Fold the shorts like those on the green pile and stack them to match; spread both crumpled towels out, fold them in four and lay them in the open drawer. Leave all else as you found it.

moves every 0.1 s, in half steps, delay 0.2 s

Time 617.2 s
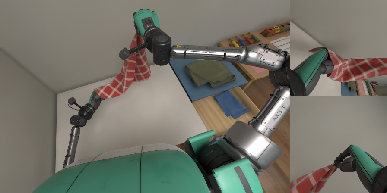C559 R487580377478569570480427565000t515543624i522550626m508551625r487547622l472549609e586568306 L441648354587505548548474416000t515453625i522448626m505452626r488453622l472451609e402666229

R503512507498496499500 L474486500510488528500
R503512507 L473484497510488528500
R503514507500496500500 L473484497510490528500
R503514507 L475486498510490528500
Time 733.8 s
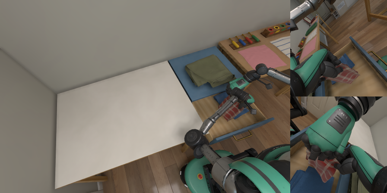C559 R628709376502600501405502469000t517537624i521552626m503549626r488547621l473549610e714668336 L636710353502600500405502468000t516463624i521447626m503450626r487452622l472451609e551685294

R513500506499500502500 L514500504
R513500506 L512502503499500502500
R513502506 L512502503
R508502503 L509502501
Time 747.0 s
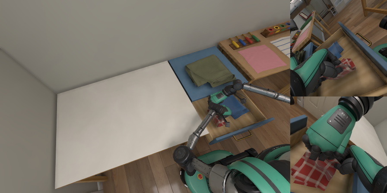C559 R604733368501600500405501469000t517537624i521552626m503549626r488547621l473549610e697680337 L612733344500600500405500469000t516463624i521447626m503450626r487452622l472451609e535691275

R540462512 L539462509
R540460512 L539460509
R538460511 L539460509
R538460511 L538462511
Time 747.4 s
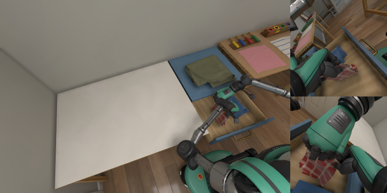C559 R613724370501600500405501469000t517537624i521552626m503549626r488547621l473549610e704677336 L621725347500600500405500469000t516463624i521447626m503450626r487452622l472451609e540690281

R539464509 L539464509
R536466507 L537466505
R535470501 L534468499e517488525
R533470500 L533470498e516488523
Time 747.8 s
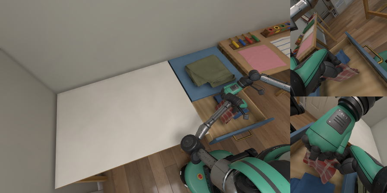C559 R621716372500600500405501469000t517537624i521552626m503549626r488547621l473549610e711673336 L630717349500600500405500469000t516463624i521447626m503450626r487452622l472451609e545688288

R534470499 L533470498
R534470499 L534470499
R533474498 L533474498
R528484497 L529482495
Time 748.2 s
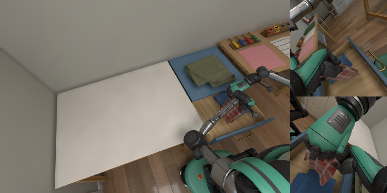C559 R629710372501600500405501469000t517537624i521552626m503549626r488547621l473549610e717670334 L637711349500600500405500469000t516463624i521447626m503450626r487452622l472451609e549686293

R527492496 L528490494
R526496493 L526496493
R526498493 L527498491
R526498493 L525500490
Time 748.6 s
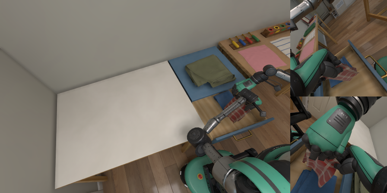C559 R635707371501600500405501469000t517537624i521552626m503549626r488547621l473549610e722667332 L643708348500600500405500469000t516463624i521447626m503450626r487452622l472451609e554685296

R525498495 L524498492
R518500498 L518500495
R511504498 L511502498
R507506497 L508504498
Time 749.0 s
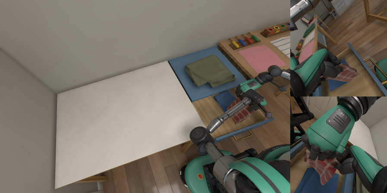C559 R640707369501600500405501469000t517537624i521552626m503549626r488547621l473549610e726665329 L648708346500600500405500469000t516463624i521447626m503450626r487452622l472451609e557685297

R506504499 L508504498
R504502501
hold
hold
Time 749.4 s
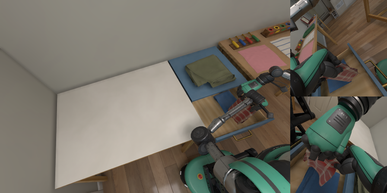C559 R642708369501600500405501468000t517537624i521552626m503549626r488547621l473549610e728664328 L650709346500600500405500469000t516463624i521447626m503450626r487452622l472451609e559685297

hold
R500498500
hold
hold
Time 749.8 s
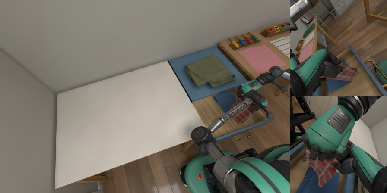C559 R642708369501600500405501469000t517537624i521552626m503549626r488547621l473549610e728664328 L650709346500600500405500469000t516463624i521447626m503450626r487452622l472451609e559685297

hold
hold
hold
hold
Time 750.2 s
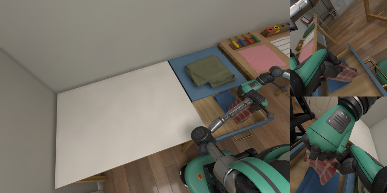C559 R642708369501600500405501469000t517537624i521552626m503549626r488547621l473549610e728664328 L650709346500600500405500469000t516463624i521447626m503450626r487452622l472451609e559685297

hold
hold
hold
hold
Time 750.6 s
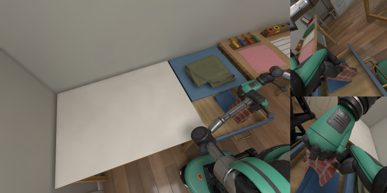C559 R642708369501600500405501469000t517537624i521552626m503549626r488547621l473549610e728664328 L650709346500600500405500469000t516463624i521447626m503450626r487452622l472451609e559685297

hold
hold
hold
hold
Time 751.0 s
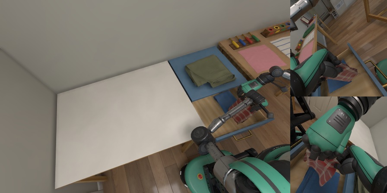C559 R642708369501600500405501469000t517537624i521552626m503549626r488547621l473549610e728664328 L650709346500600500405500469000t516463624i521447626m503450626r487452622l472451609e559685297

hold
R502512501 L503514499
R504526501 L504526501
R498532499501500496500e496504502 L497532498501500496500
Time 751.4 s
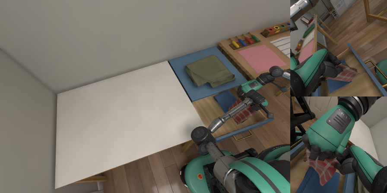C559 R642708369501600500405501469000t517537624i521552626m503549626r488547621l473549610e728664328 L650709346500600500405500469000t516463624i521447626m503450626r487452622l472451609e559685297

R488530497502500494500 L487528494503500492500
R477522492503500495500 L477522492503498492500
R471516490503500495500 L471516490
R471512490502500494500 L472514489502500497500
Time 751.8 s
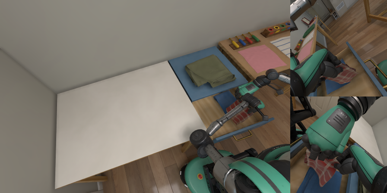C559 R641714369504600501405504469000t517537624i521552626m503549626r488547621l473549610e727665328 L649715345503600501405503469000t516463624i521447626m503450626r487452622l472451609e557688294

R471512490501500496500 L472514489502500497500
R472514489502500497500 L472516489501500496500
R473518490 L473516490
R473518490501500498500 L473518490501500498500
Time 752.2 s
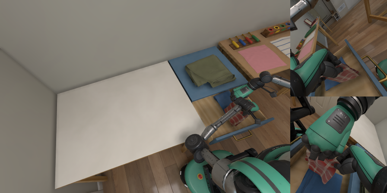C559 R635718367507600502405507469000t517537624i521552626m503549626r488547621l473549610e723668330 L643719343506600502405506468000t516463624i521447626m503450626r487452622l472451609e551691289

R473518490501500498500 L475518491501500498500
R475522491 L477522492
R478526493499500502500 L477528492499500502500
R481528492 L479528491
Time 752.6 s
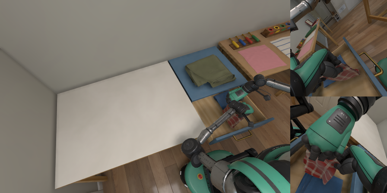C559 R629722365509600503405509469000t517537624i521552626m503549626r488547621l473549610e719671332 L637723342508600502405508468000t516463624i521447626m503450626r487452622l472451609e546692284

R481528492 L479528491499500502500
R477524492501500503500 L478526490499500502500
R472522491 L475524491498500503500
R473520490501500503500 L473520490
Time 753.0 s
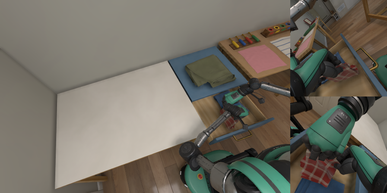C559 R625728363508600502405508469000t517537624i521552626m503549626r488547621l473549610e716675332 L632729340507600502405507468000t516463624i521447626m503450626r487452622l472451609e543693280

R475520491 L473520490501500503500
R484512495499500502500 L484512495
L495504497
hold
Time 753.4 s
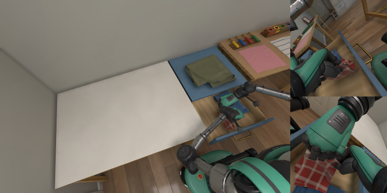C559 R619732361506600502405506469000t517537624i521552626m503549626r488547621l473549610e712678332 L627733338505600501405505468000t516463624i521447626m503450626r487452622l472451609e539694276

hold
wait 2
R500500500
hold
hold
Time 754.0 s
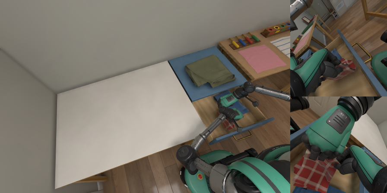C559 R619732361506600502405506469000t517537624i521552626m503549626r488547621l473549610e711678332 L627733338505600501405505469000t516463624i521447626m503450626r487452622l472451609e539694276

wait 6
R489510495499500502500 L489510495499500502500
R475520491 L477520492
R469524489501500503500 L469526489498500503500
R471524490499500504500 L469526489
R472526489 L472526489501500503500
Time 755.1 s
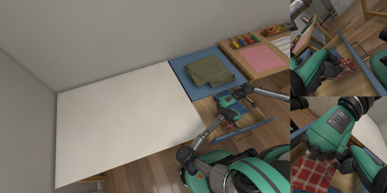C559 R616735360505600501405505469000t517537624i521552626m503549626r488547621l473549610e709680332 L625736337504600501405504469000t516463624i521447626m503450626r487452622l472451609e538694274

R473526490499500502500 L473524490501500503500
R473524490501500503500 L473526490498500503500
R473526490501500503500 L473528490
R475528491e478508500 L473528490
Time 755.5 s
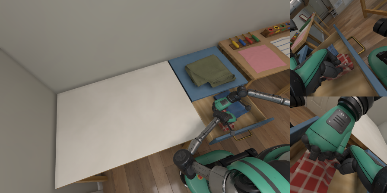C559 R610740358503600500405503469000t517537624i521552626m503549626r488547621l473549610e705683332 L618741335502600501405502469000t516463624i521447626m503450626r487452622l472451609e534693270

R475526491499500502500 L475526491501500503500
R474524492 L475526491
R475528491499500502500 L475528491
R478524493 L478524493
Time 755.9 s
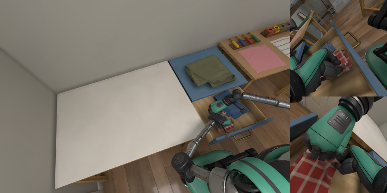C559 R604746357502600500405502469000t517537624i521552626m503549626r488547621l473549610e700685331 L612747333501600500405500469000t516463624i521447626m503450626r487452622l472451609e532693266

R484520495 L483520493
R487516494 L487516494
R489516495 L489516495
R491510496 L492510497
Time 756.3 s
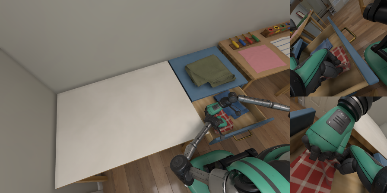C559 R600751355501600500405501469000t517537624i521552626m503549626r488547621l473549610e695688331 L608752332500600500405500469000t516463624i521447626m503450626r487452622l472451609e530693263

hold
hold
hold
hold
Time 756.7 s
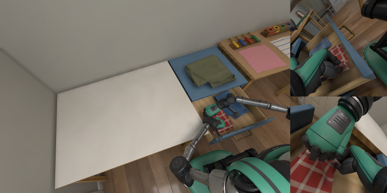C559 R598754354501600500405501469000t517537624i521552626m503549626r488547621l473549610e693689330 L606755331500600500405500469000t516463624i521447626m503450626r487452622l472451609e530693262

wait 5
Rt504540478 Li497527486
Rt503535482i497477489m502491494r500503501l499502500 Lt504464481i498523489m502510494r500498500l500498500
Rt500515493i499494496m501504498r499512501l496511501 Lt501484493i499506497m501497498r500492500l499491501
Rt498493499i500512500m500520501r499520500l498518501 Lt500507499i500489499m501484500r499482500l499480500
Rt498486501i499517500m501519500r500516500l500519500 Lt499514501i500488499m501481501r500481500l500483500
Rt498482501i499518499m502516499r501509499l502512499 Lt500518501i500483499m501484500l501488499
Rt499489501i500510499m501506499r501506500l502506499 Lt500511501i500489500m500493500r501493499l501494499
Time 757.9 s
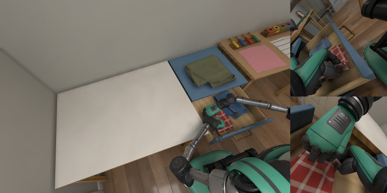C559 R598754354501600500405501469002t517539623i521555626m503556625r487558622l470559611e694689330 L606755331500600500405500469003t515462623i521444626m503444625r487444622l471441610e530693262

Rt500497500i500502499m500501500l501503499 Lt500503500i500495500m500499499
Ri500499500 L500500500i500501500
Li500501500
Lt500499500
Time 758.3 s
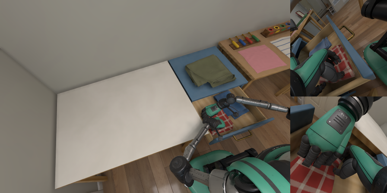C559 R598754354501600500405501469033t515523624i521571625m504571625r488569622l472572609e694689330 L606755331500600500405500469034t515478624i521429625m504429626r487430621l472428609e530693262

R502500501
hold
hold
hold
L503500499
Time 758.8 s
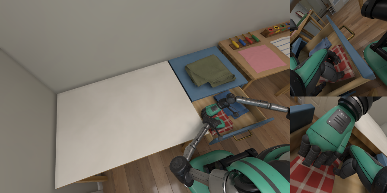C559 R598754355501600500405501469032t515523624i521570625m504570625r488570622l472573609e694689330 L606755331500600500405500469031t515476624i521430625m504430625r488430621l472428609e530693262

hold
L500502500
hold
hold
R500496500 L500494500
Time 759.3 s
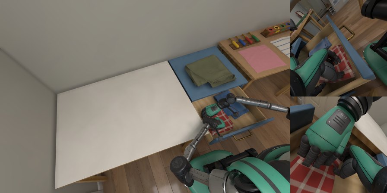C559 R598754355501600500405501469032t515523624i521570625m504570625r488570622l472573609e694689330 L606755331500600500405500469031t515476624i521430625m504430625r488430621l472428609e530693262

R503480499 L501478498
R504460501 L502460501
R506448502 L502450501
R505448503 L502448501
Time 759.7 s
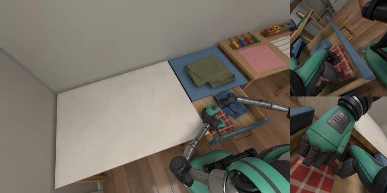C559 R599751355501600500405501469032t515523624i521570625m504570625r488570622l472573609e694689330 L606752331500600500405500468031t515476624i521430625m504430625r488430621l472428609e529693262

R505450503 L502448501
R508450503 L502448501
R529456510 L494446501
R553466518 L487442501
